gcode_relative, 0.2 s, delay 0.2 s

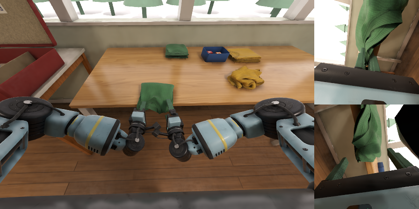R 544 -64 -8, 99 13 -9, 9 2 100, 106. L 565 58 9, 99 -13 -8, -8 1 -100, 10. Base. Head -1 50. Camera 218 -2 419, 65 -2 -76, -2 -100 0

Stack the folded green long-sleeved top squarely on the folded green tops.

T1 G91 G1 X13.5 Y2.0 Z-0.7 A0.0 B0.0 C0.0 S108.2
T2 G91 G1 X0.0 Y0.0 Z0.0 A0.0 B0.0 C0.0 S4.9
